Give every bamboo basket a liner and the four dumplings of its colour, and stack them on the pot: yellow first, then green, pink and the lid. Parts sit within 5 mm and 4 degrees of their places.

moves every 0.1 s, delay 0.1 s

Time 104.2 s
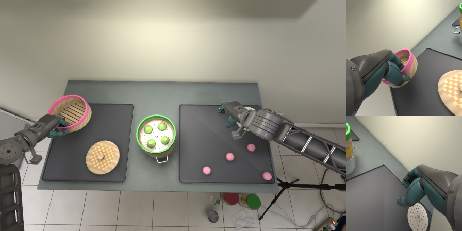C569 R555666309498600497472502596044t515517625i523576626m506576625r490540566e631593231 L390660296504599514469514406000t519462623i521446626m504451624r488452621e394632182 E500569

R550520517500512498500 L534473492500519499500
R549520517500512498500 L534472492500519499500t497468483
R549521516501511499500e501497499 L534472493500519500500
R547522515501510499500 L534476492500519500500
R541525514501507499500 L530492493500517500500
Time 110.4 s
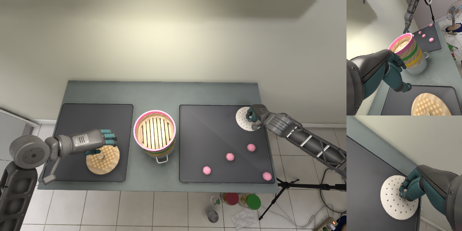C569 R596698322500600499501501600001t516538624i523549624m506559625r490541564e628600229 L433654276510599504412510455048t515485624i521422625m503423625r488422622e384624181 E500569

R499476500r500500497 L467541496498497505500
R497466499t499505498i499499499 L469542496498498505500
R487459496t499507498i499499499r500500497 L475541496499498504500
R476457494500499500500m499494498 L482538498499499503500
R466460491500497500500t500508498i500498500r500501497 L490529498
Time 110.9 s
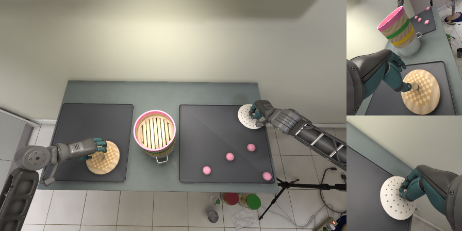C569 R594684322500600499501501600002t516537624i523549624m507559626r490540560e632593227 L417676273502600501413502451048t515485624i521422625m503423625r488422622e385623176 E500569

R462465489500497500500t500509497m499492497 L496518500
R459466489500497500500t500507498m500493497 L500508500
R459466489500496500500t500508498i499498499r500501499e500495507
R459466489500496500500i499498499m500493497
R460467489500496500500t500510497i499498499r500501499
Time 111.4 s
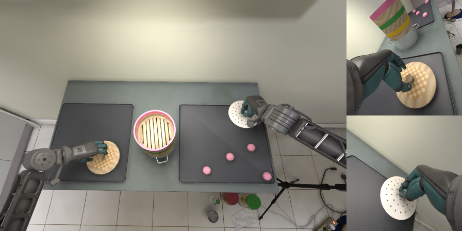C569 R574665316501600500496500600001t516537624i523548625m506559626r490541557e633589227 L414685273500600500413500451048t515485624i521422625m503423625r488422622e386624177 E500569

R459467488499496501500t500508497i500498499r500501499
R460467489499496501500t499507497i500499499
R463469490500497500500t499506498
R467473491500498500500m500494497
R476481494
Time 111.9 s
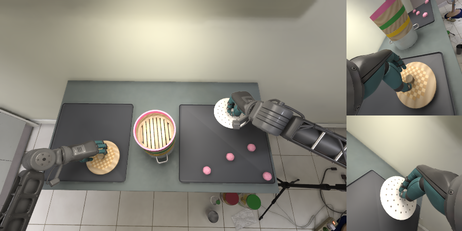C569 R553647311500600500489500599002t516537624i523548624m506559626r490543556e630591234 L414684273500600500413500451048t515485624i521422625m503423625r488422622e386624177 E500569

R485488496t499505499m500495498r500500501
R494494498t499507498m499494498
R498498499500499500500
Rt500507498m499494497
Rt499504499i500500501m500495498
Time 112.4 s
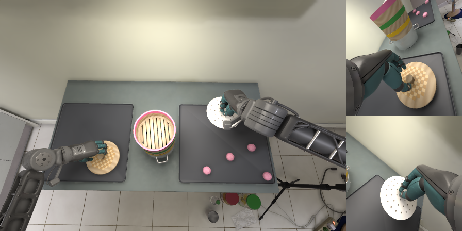C569 R545641309500600500488500599002t515537624i523548624m506559626r490543557e628592238 L414684273500600500413500451048t515485624i521422625m503423625r488422622e386624177 E500569

R499500500r500499501
R495498499r500499502
R488496497i500499499
R477492494
R466488491r500500501e481511524
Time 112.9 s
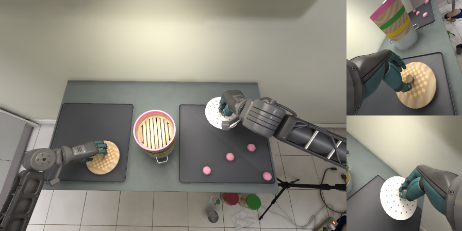C569 R543640308500600500488500599002t515536625i523548625m506559626r490542558e627593240 L414684273500600500413500451048t515485624i521422625m503423625r488422622e386624177 E500569

R457486489501499500500t500506498e472514530
R452486488501499499500t500505498e465516534
R449488487e459517536 Le503502499
R449489487501499499500
R449492487t499506499
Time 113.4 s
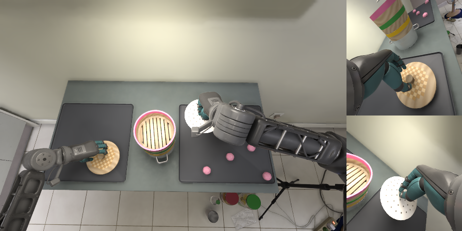C569 R524634303501600501487499599002t516536624i523548624m506559626r490542559e611601255 L414685273500600500413500451048t515485624i521422625m503423625r488422622e386624177 E500569

R449494487500499499500r500500499
R448495487500498499500
R448497486t500507498m500494497e448505522
R449502486501499500500r500501499e449504517
R453507488501499500500i499499500e453505510
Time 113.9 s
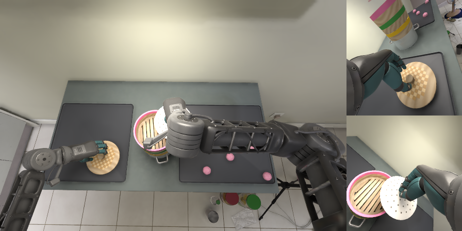C569 R493631295503600502484499599002t515536625i523548624m506559626r490542558e584607270 L414685273500600500413500451048t515485624i521422625m503423625r488422622e386624176 E500569

R467519491t499508497r500501498e470508502
R483529495i499498499m499493497
R495532499500500500500
R500530500t500507498i500499499m499494497
R500529500
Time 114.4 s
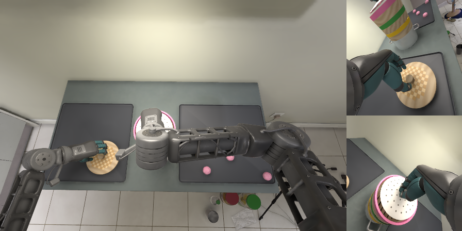C569 R479641292504600502483498599002t515537624i523548624m506559626r490543556e571611271 L414685273500600500413500451048t515485624i521422625m503423625r488422622e386624176 E500569

R500528500
R500522500t499504499i500500501m500495498r500499501
R501516500r500499502
R500508500
R500503500i500499499e501498501
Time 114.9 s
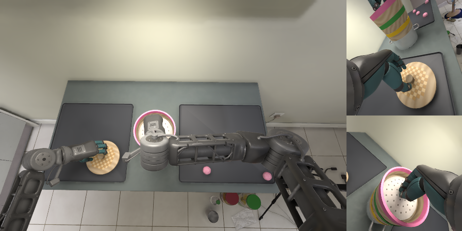C569 R479654292503600503483498599003t515536625i523549625m506559625r490542557e573616267 L414684273500600500413500451048t515485624i521422625m503423625r488422622e386624176 E500569

Rt499506498i500499499
Rt500508498i500499499m500494498
Rt500506498m500496498r500500499
R500500500t500502499m500498499r500500499
Rt500498500i500501500m500501500r500500501
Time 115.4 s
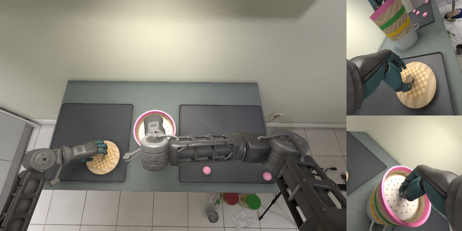C569 R479655292503600503483498599002t516537624i523548624m506559626r490542558e573615267 L414685273500600500413500451048t515485624i521422625m503423625r488422622e386624176 E500569

R500501500t500496500i500503500m500503500r500500501
R500500500t500494500i500506500m500505499
R500494500t500484500i502525502m500517499r500499503
R500485500t500478500i501527501m500522500r500499505
R500472500i500521501m500517501r500499505
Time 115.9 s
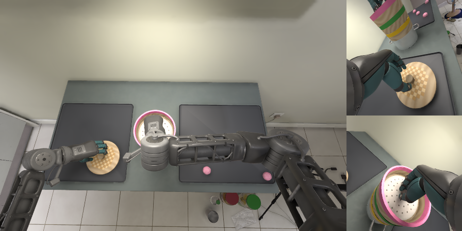C569 R479654292503600503483498599016t516529624i524556625m506565625r490542559e573615267 L414685273500600500413500451048t515485624i521422625m503423625r488422622e386624176 E500569

R503463500i499514499m500508500r500499504
R516461501t500497500r500499503e510485508
R531467501500499499500i500505500
R546481502501497498500
R553496502500496498500
